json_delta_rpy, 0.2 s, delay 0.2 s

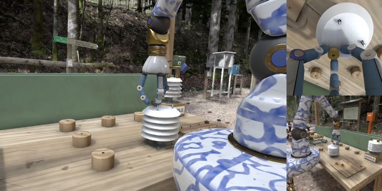R 424 9 139, 1 0 -100, -16 99 0, 29, tips 0 -22 146, 19 11 146, -20 12 147. Camera -109 438 266, 80 -57 -16, -58 -82 4

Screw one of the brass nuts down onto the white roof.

{"arm": {"position": {"x": -0.2, "y": -0.3, "z": 0.3}, "rotation": {"roll": 0.0, "pitch": 0.0, "yaw": 7.0}, "grip": 0.21}}
